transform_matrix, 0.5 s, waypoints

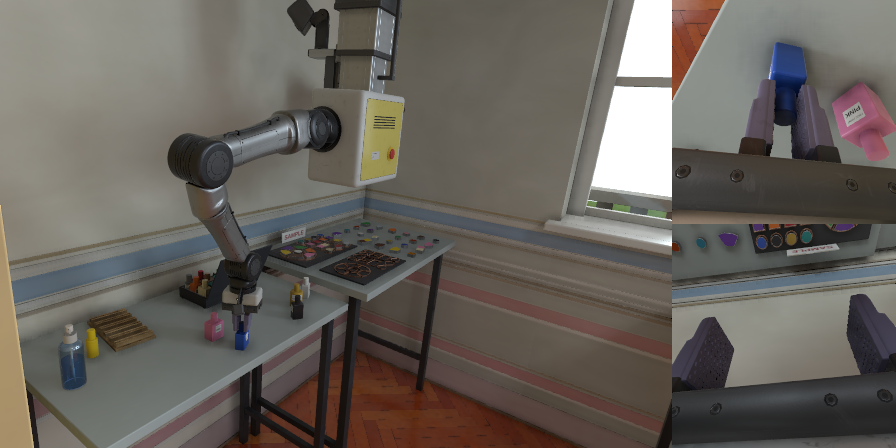R 281 -300 1420, 0 0 -100, 0 100 0, 94. L 68 442 900, 0 0 -100, 89 45 -1, 17. Base. Camera -643 1210 1476, 48 -84 -26, -85 -52 7
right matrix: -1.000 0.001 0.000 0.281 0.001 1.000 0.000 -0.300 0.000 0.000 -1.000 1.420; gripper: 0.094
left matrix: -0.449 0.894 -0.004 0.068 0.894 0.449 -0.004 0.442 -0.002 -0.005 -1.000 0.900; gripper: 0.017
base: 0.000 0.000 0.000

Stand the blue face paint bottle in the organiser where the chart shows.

right matrix: -1.000 0.002 0.000 0.281 0.002 1.000 -0.001 -0.300 0.000 -0.001 -1.000 1.419
left matrix: -0.449 0.894 -0.004 0.096 0.894 0.449 -0.002 0.437 0.000 -0.005 -1.000 0.958; gripper: 0.000
